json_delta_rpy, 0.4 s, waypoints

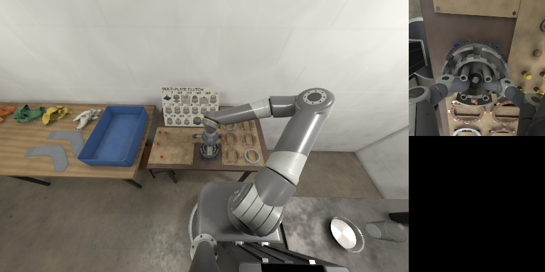R 441 137 77, 0 0 -100, 100 0 0, 23, tips 0 -25 158, 30 125 157, 0 22 160, -30 118 163. Camera 10 159 874, 55 1 -84, 3 -100 0

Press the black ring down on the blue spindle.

{"arm": {"position": {"x": -0.1, "y": -0.1, "z": -4.8}, "rotation": {"roll": 0.0, "pitch": -0.1, "yaw": 0.0}, "thumb": {"thumb_x": 0.0, "thumb_y": 0.1, "thumb_z": 0.1}, "index": {"index_x": 0.0, "index_y": 0.0, "index_z": -0.2}, "middle": {"middle_x": 0.0, "middle_y": -0.2, "middle_z": -0.2}, "ring": {"ring_x": 0.0, "ring_y": 5.8, "ring_z": -5.1}}}
